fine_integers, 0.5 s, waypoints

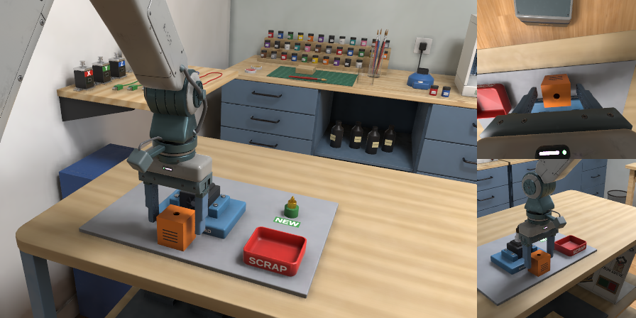R 537 111 852, 0 0 -100, -13 99 0, 78. Camera 51 -259 1239, 81 43 -41, 48 -88 4
53724,11119,85239,2027,-31331,-27,7824

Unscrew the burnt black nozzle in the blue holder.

53770,11119,90922,-3950,-31157,-32,7824
